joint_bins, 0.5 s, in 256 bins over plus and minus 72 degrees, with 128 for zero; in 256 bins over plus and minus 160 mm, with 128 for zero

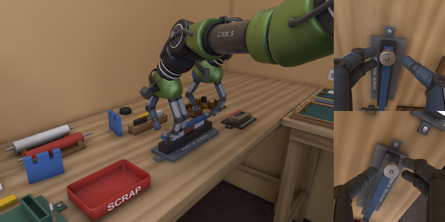R joints -13 3 79 14 -44 159, 526 -96 79, 0 0 -100, -88 -47 0, 38, tips 0 -28 145, 12 27 147, -12 27 147. L joints -20 4 79 -18 -46 -151, 525 87 79, 0 0 -100, 100 1 0, 38, tips 0 28 145, 12 -27 146, -12 -27 146. Torso joints 816. Base. Camera 121 535 368, 62 -69 -37, -75 -67 0

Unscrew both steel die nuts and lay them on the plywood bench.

128 128 128 129 128 126 33 128 137 126 128 119 126 128 119 126 128 128 128 127 127 130 33 128 119 127 128 136 127 128 136 127 128 128 128 128
